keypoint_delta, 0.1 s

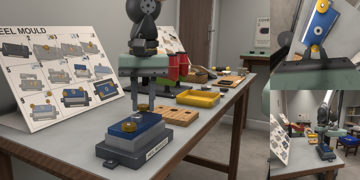R 18 181 574, 0 100 -1, -100 0 3, 27. Camera 1060, 0 24 97, 100 1 0

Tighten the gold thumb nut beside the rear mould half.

R500500501469500492528500509
